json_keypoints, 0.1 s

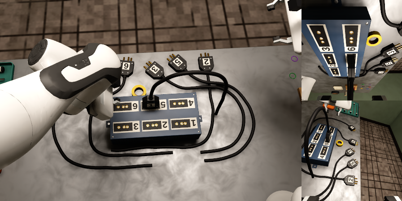R 544 -321 1168, 15 80 -58, 97 1 26, 80. L 460 134 1023, -2 -53 -85, 100 -5 1, 50. Camera 90 79 1827, 38 -5 -92, -12 -99 1
{"right": {"points": [526.7, -416.8, 1237.6, 496.2, -320.9, 1155.2, 592.8, -320.2, 1181.0]}, "left": {"points": [462.4, 198.2, 1124.8, 494.5, 132.6, 1023.4, 424.8, 136.3, 1023.0]}}

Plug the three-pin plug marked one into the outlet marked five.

{"right": {"points": [526.7, -416.5, 1237.6, 496.2, -320.7, 1155.2, 592.8, -320.0, 1180.9]}, "left": {"points": [462.7, 199.7, 1125.5, 494.5, 134.2, 1023.9, 424.8, 137.9, 1023.7]}}
